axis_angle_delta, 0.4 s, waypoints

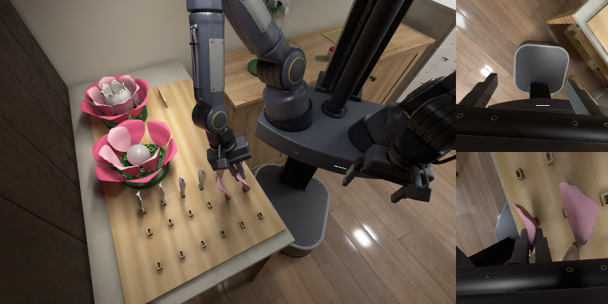R 327 -214 93, 2 40 -91, 53 -78 -33, 7. L 301 101 203, 0 0 -100, 0 -100 0, 100. Base. Camera 666 -121 684, -55 -22 -80, -39 92 2

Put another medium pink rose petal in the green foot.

right position: 0.1 -0.1 -0.1; rotation: 0.54 0.75 -0.39 0.1; gripper: 0.4
left position: 0.0 0.0 0.0
base: 0.0 0.0 0.0
